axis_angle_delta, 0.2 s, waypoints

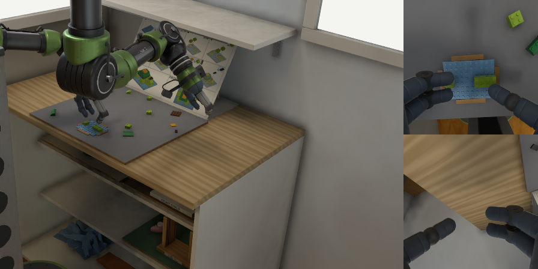R 472 -248 140, 45 -21 -87, 42 91 0, 35, tips 0 -27 129, 12 26 130, -12 26 130. L 336 66 42, 18 2 -98, -16 -99 -5, 41, tips 0 30 129, 12 -28 131, -12 -29 131. Base. Camera -642 -1063 779, 71 53 -46, 62 -78 8

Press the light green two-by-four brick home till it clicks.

right gripper: 3.6; thumb: 0.0 0.0 0.0; index: 0.0 0.0 0.0; middle: 0.0 0.0 0.0
left position: -0.3 2.7 0.5; rotation: -0.06 0.74 0.66 12.9; gripper: 4.0; thumb: 0.0 0.0 0.0; index: 0.0 0.0 0.0; middle: 0.0 0.0 0.0
